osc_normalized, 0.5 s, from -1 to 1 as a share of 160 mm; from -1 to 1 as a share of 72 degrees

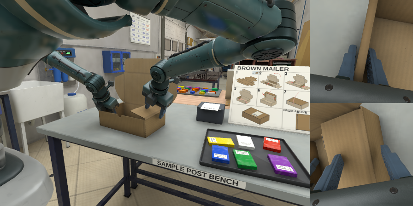R 503 -80 949, 46 36 -81, -5 -90 -43, 63. L 522 155 886, 56 9 -82, -7 -99 -16, 18. Base. Camera -108 -389 1157, 87 43 -25, 45 -89 0

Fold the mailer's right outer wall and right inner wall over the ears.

[0.001, 0.066, -0.174, -0.278, -0.062, -0.019, -0.14, 0.000, 0.000, 0.000, 0.000, 0.000, 0.000, 0.75, 0.000, 0.000, 0.000]
